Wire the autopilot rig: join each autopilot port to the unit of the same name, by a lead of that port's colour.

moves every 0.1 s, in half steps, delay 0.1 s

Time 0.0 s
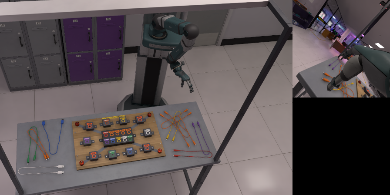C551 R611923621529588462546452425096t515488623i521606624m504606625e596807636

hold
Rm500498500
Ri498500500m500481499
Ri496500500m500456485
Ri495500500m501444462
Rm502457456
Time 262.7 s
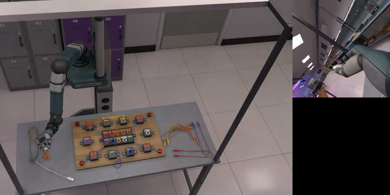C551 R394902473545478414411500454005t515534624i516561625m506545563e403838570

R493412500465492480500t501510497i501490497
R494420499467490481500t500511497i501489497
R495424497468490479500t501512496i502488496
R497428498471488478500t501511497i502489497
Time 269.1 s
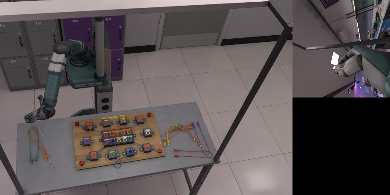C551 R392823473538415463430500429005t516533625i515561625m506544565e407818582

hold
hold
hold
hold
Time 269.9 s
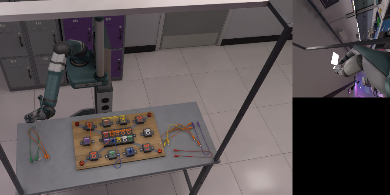C551 R392823473538415463430500429005t516533625i515561625m506544565e407818582

hold
R487502490500502500500
R477506480500504500500
R471510474502506501500
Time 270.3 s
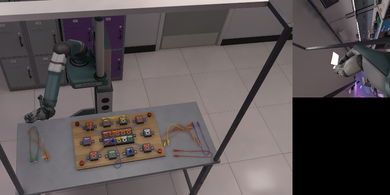C551 R392823472538415463430500429005t516533625i515561625m506544565e406818582

R470510476
R469508477502504501500
R469508477502506501500
R470508476
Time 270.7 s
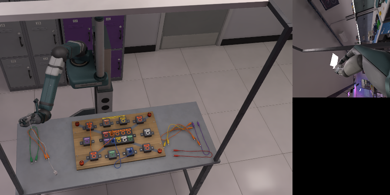C551 R386825467537416461427500431005t516533625i515561625m506544565e404824578

R470510476502504501500
R470508476502504501500
R469508475502504501500
R469508477502504501500
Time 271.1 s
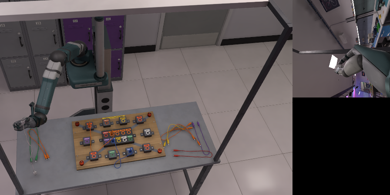C551 R380827461536416459425500434005t516533625i515561625m506544565e401829575

R471512478502504501500
R478524482503506502500
R485538486505506503500
R499552497506506506500
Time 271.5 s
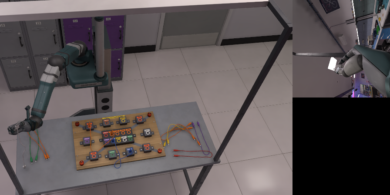C551 R374830456536417457423500436005t516533625i515561625m506544565e399836572

R516562509508506507500
R535564520514506508500
R548560528516504509500t501507498
R561558534517504510500
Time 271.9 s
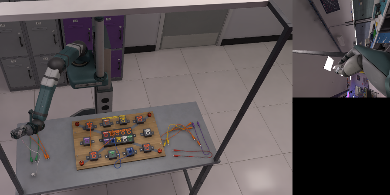C551 R377843457538422450420500440005t516533625i515561625m506544565e399838571

R568558535518504513500t500509497i501492498
R569554536520502514500t500510497i501491497m500501499
R571554537520502514500t501511497i502489497
R568556538520502517500t501512496i502487496m500501498
